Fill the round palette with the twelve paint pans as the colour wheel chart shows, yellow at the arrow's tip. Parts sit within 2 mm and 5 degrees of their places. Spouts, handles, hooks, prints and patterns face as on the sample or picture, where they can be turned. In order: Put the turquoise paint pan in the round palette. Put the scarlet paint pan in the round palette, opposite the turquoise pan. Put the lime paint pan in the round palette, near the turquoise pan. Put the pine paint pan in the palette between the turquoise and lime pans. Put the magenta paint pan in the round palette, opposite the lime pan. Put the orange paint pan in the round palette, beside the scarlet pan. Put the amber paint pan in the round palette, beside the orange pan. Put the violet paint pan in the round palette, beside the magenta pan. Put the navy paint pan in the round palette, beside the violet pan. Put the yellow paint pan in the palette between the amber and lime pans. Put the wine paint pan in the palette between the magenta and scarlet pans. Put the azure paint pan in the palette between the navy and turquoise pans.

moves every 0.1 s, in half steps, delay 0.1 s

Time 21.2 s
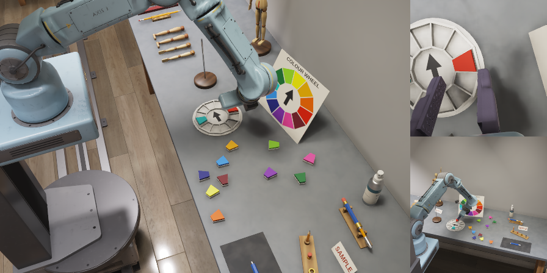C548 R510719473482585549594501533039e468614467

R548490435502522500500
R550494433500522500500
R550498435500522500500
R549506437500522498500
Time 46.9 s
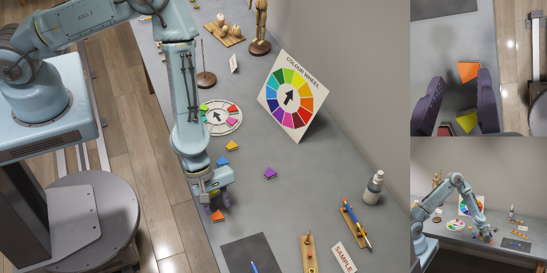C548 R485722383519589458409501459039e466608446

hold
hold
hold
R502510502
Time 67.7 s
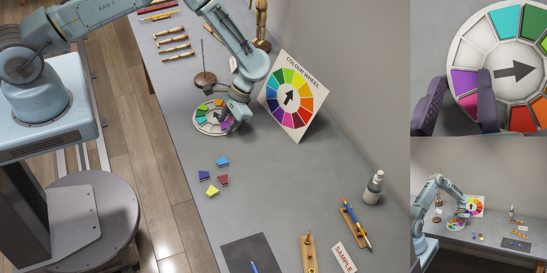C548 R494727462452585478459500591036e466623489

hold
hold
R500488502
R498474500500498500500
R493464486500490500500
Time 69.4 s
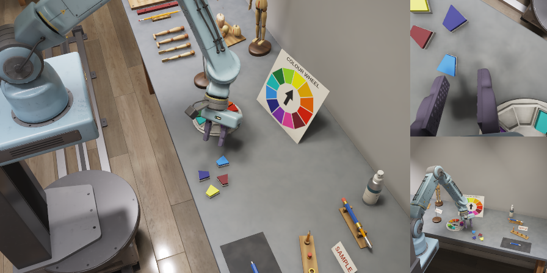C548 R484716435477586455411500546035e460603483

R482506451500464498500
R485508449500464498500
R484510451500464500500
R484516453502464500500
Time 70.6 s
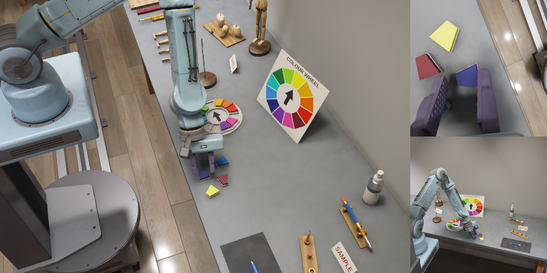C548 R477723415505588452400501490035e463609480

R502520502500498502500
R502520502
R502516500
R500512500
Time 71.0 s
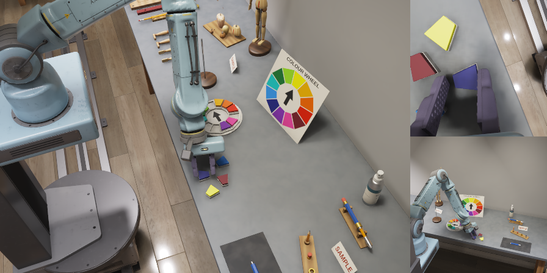C548 R477727415505587452401500490035e465612480

R500506500500500500490
R500502500
R500504500
hold
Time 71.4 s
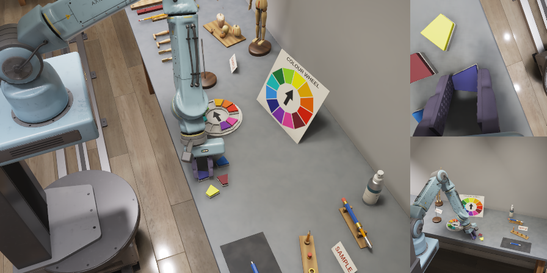C548 R477728415505587452401500489029e465613481

hold
R500504500500500500495
hold
hold
R500490500
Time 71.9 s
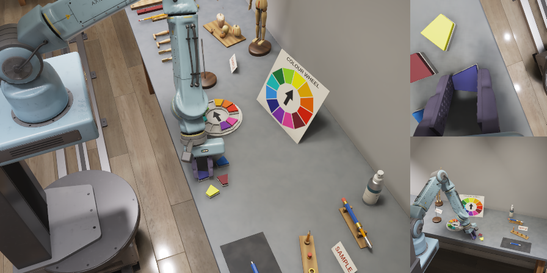C548 R477728415505587452401500489029e465613481

R502476502
R504462511500490500500
R507456522500480500500
R511462533498472500500
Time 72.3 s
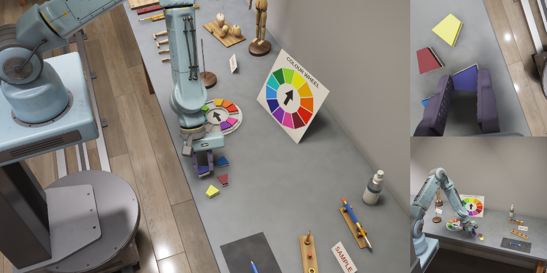C548 R478722417507588452401500484029e463609481

R514472538498464500500
R515482542500460500500
R513486540500462500500
R513490540500462500500e482498535
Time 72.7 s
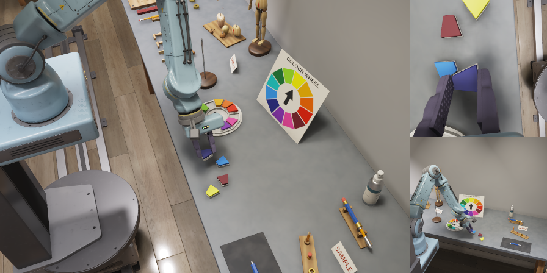C548 R481717425520587455409500459029e458605491

R513494540500462500500
R515494540500460500500
R513498542500460500500
R513500542500462500500
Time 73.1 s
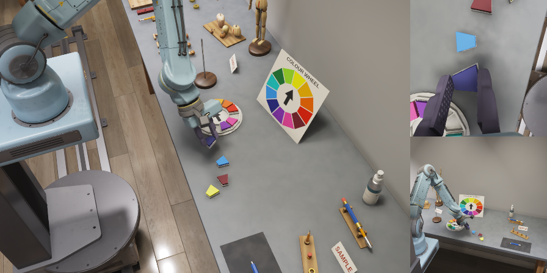C548 R484715434532587463425500434029e454605499

R513502542502462500500
R513502542502462500500
R511504541500462500500
R513508544500460498500
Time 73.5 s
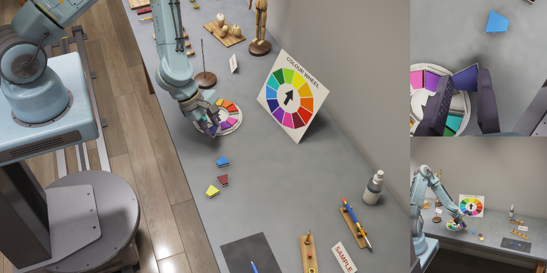C548 R487715443541588474447500415029e451607505

R511512541500462498500
R512516540500462500500
R510520535500462500500
R508524527500468500500
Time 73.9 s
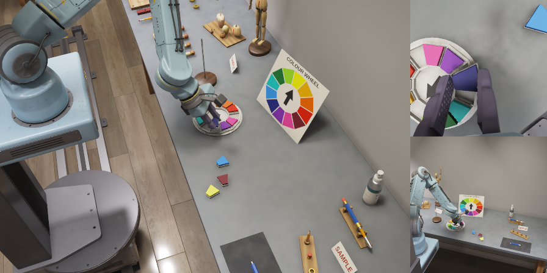C548 R489718452547587487473500404029e450611510

R505524515502476500500
R501516506502486500500
hold
R500500500
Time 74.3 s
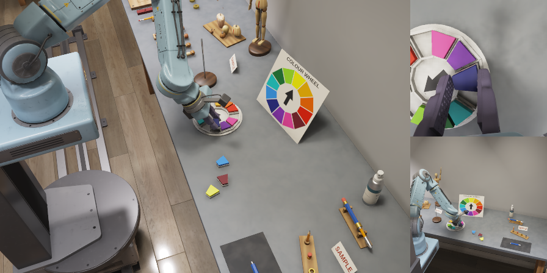C548 R490722455548587495489501401029e452617511

hold
R500500500
R500506500498500502500
R500512500
R500514500500500502500
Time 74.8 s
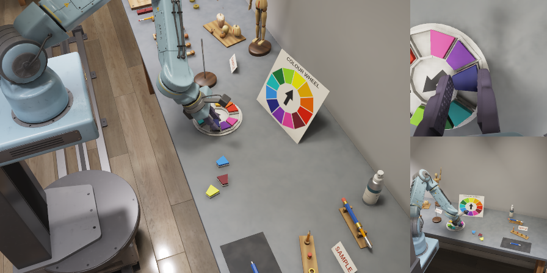C548 R490723455548588494488499401029e452617511

R500514500
R500514500
R500512502
R500508500
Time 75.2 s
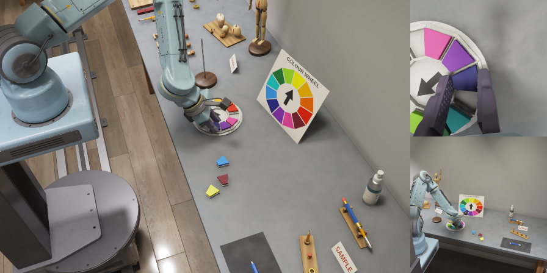C548 R490726455547588494488500401029e453620511

hold
hold
hold
R500502500500500500510
R500502500500500500505
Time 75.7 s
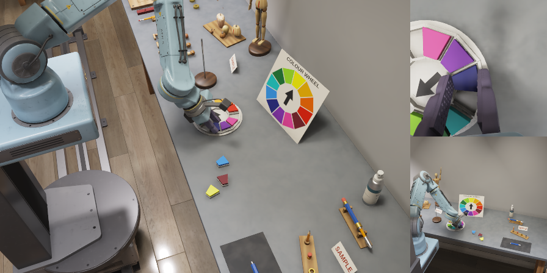C548 R490727455547588494488500401029e453621511

hold
hold
hold
hold
R500488500
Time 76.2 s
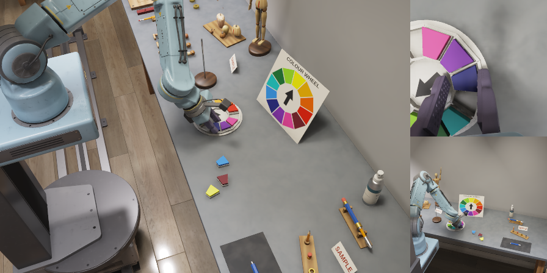C548 R490727455547588494488500401034e453621511

R499474496
R499464479500506500500
R499464461500514500500
R494466435500520500500
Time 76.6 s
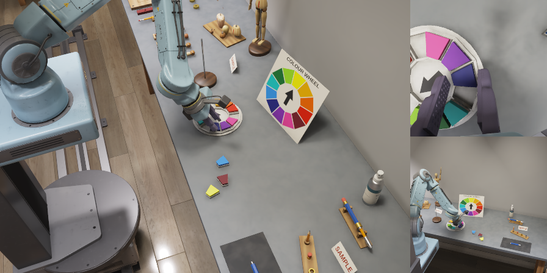C548 R490721452547588493485500401034e453617510

R491474414500524500500
R491484404500526498500
R492490402498528498500
R490496401498528500500
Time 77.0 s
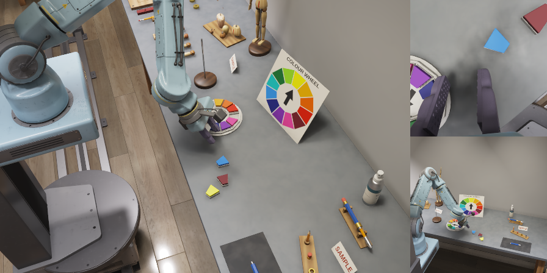C548 R488716434546587484467500406034e457612499

R490502401500526500500
R488508399500526498500
R489514405500526498500
R491520414498528498500
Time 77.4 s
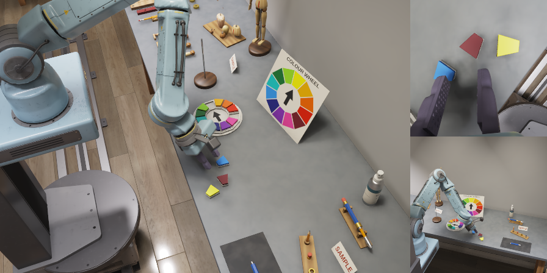C548 R485717412542587475449500414034e464613484

R493524433498526500500
R495526458500522500500
R497524477500518498500
R497514493
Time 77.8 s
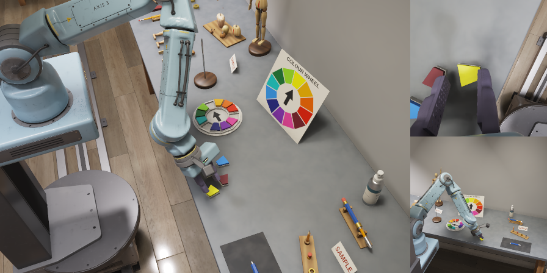C548 R484722399538587468434501425034e469619473

hold
R500500500
hold
R502502500
R502508502500500502500
R503516503
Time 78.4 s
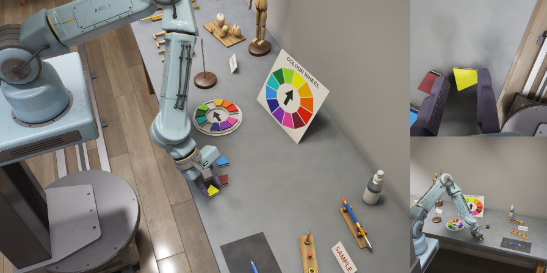C548 R484724399537587467433501426034e469621473

R503520503
R500518500
R500512500
R500506500498500500491
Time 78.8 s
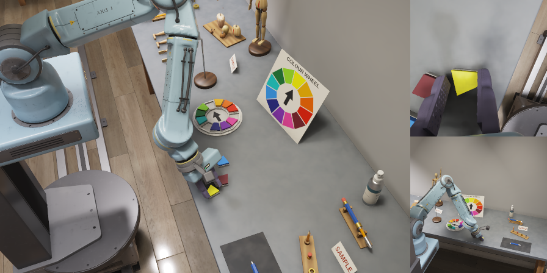C548 R484727399537587466432500426034e470624473

R500504502
hold
R500502500
hold
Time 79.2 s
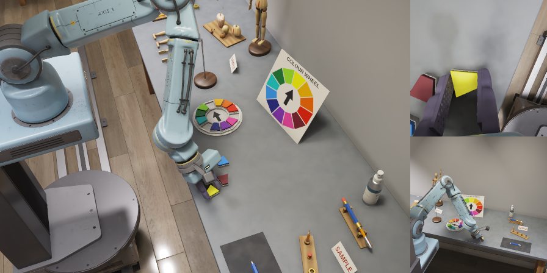C548 R484728399537586466432499426029e470625474

R500502500502498500495
hold
R500502500500500500500
hold
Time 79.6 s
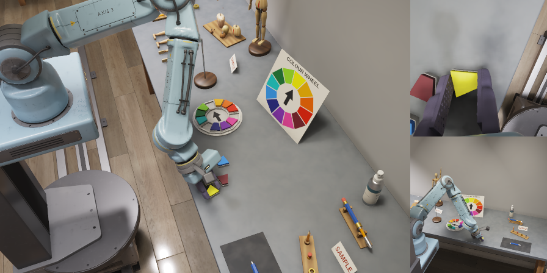C548 R484728399537587467433500426029e471625473

hold
R500490500
R500476502500498502500
R500464516500490500500
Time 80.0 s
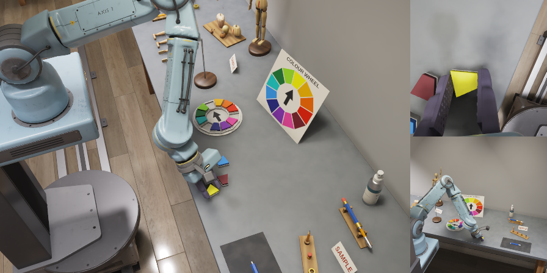C548 R484727399537587466433500426029e470625474

R504460536500482500500
R506464563500474500500
R505468587500466500500
R505476597500464500500e471482573
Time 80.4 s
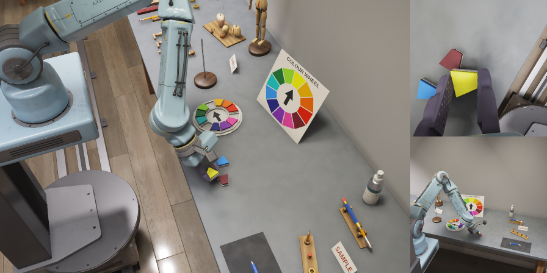C548 R485719410542587473446500416029e467617479

R506484600500464500500e469486573
R507490604500462500500
R505494604500464500500
R505496606502464500500
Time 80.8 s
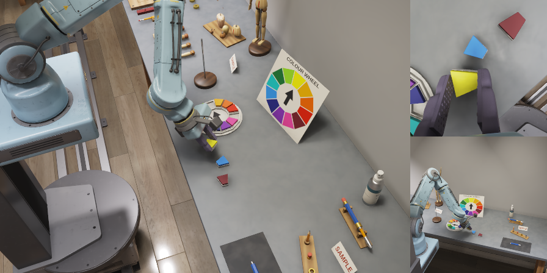C548 R486715432548587485471499404029e460613495

R503498603502464500500
R503502603500462500500
R503506603500464500500
R505510606500464500500
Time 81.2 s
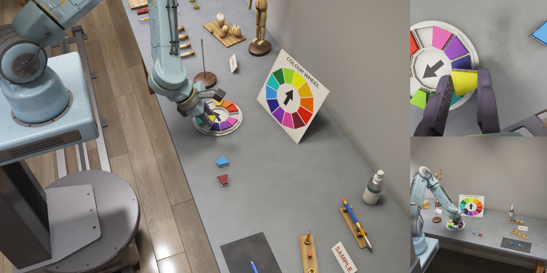C548 R487715455550587499498500400029e452611508

R504512601502462500500
R503516587502462500500
R502522570500464498500e482524535
R500524547500470498500
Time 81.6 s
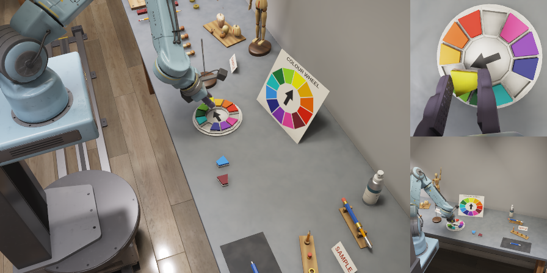C548 R488718475548587513526500403029e445612518

R500522527500476500500
R500512510
R500506502502496500500
R500500500
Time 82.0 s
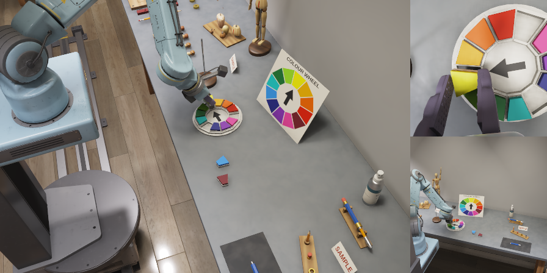C548 R488722480546587520539500408029e444617521

R502500498500500500500
R500500500
hold
R502506500498500500500
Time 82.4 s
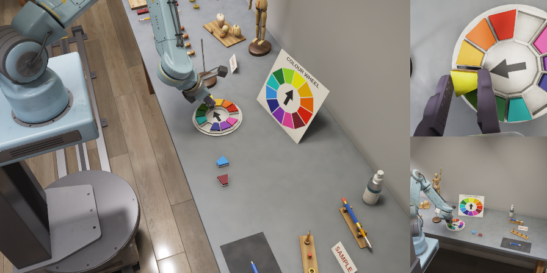C548 R488722480546587520540500408029e444617521

R504512501
R502514500
R500514500
R498514500
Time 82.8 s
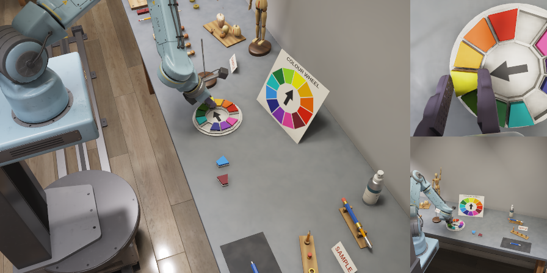C548 R489725480546587519540499408029e445619521

R500512500
R500510500
hold
hold
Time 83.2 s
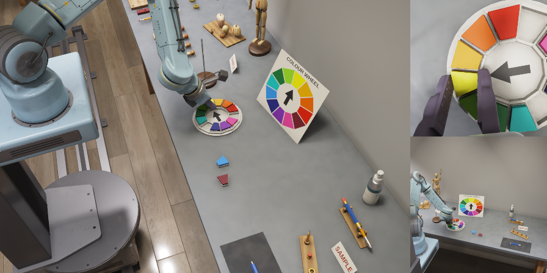C548 R489726480546586519540499408029e446621521

R500502500498500500500
R500502500498500500510
R500502500500500500505
hold
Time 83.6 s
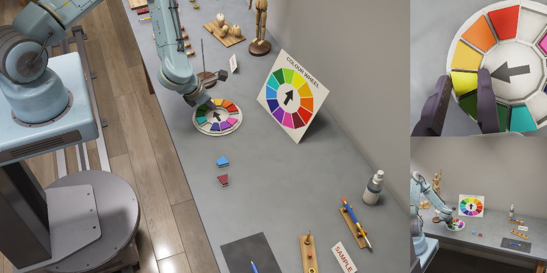C548 R489726480547586519540499408035e445622522

hold
hold
hold
R500490500
R501476496500500500505
